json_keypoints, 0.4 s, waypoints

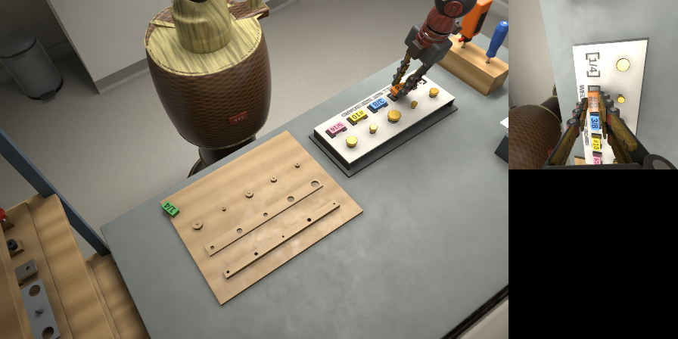R 433 402 89, -19 -12 -97, 97 10 -20, 21. Base. Camera 1026 -256 891, -55 19 -81, 45 89 -9
{"arm": {"points": [455.9, 415.8, 205.6, 413.0, 399.9, 92.7, 452.9, 403.8, 84.4]}, "base": [0.0, 0.0, 0.000]}

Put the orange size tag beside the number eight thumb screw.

{"arm": {"points": [453.9, 415.7, 195.8, 421.1, 400.8, 80.9, 440.7, 402.8, 76.8]}, "base": [0.0, 0.1, 0.000]}
